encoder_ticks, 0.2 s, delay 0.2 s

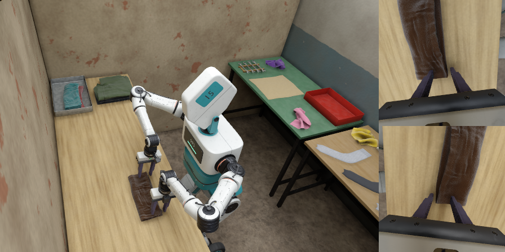R joints 108 34 -113 129 -95 72 6, 360 -117 828, 14 -1 -99, 99 -5 15, 55. L joints 103 40 -109 128 84 -75 -5, 374 133 828, 15 -1 -99, -99 5 -15, 55. Torso joints 280. Base. Camera 717 876 2134, -39 -64 -66, -89 43 11
3274,2436,768,3511,971,2870,2121,55,3225,2498,812,3499,3000,1194,1992,55,280,0,0,2048

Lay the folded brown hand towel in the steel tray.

3255,2429,754,3509,937,2860,2134,55,3206,2494,799,3497,2967,1205,2003,55,280,0,0,2048
